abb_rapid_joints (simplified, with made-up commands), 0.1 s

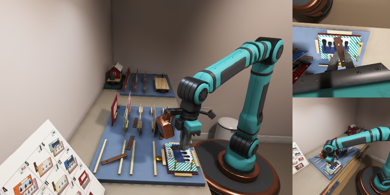R joints 57 3 103 0 74 21, 397 -520 97, 0 0 -100, 98 20 0, 19. Base. Camera 969 -741 532, -92 10 -38, 9 99 5
MoveAbsJ [57.1,3.1,103.0,-0.1,73.9,21.5], v10, fine, tool0;
g_MoveTo 19.2;
Set_base [0.0,0.0,0.0];

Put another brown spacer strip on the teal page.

MoveAbsJ [55.8,4.8,100.4,-0.1,74.7,34.3], v150, fine, tool0;
g_MoveTo 14.2;
Set_base [-0.1,-0.1,0.0];
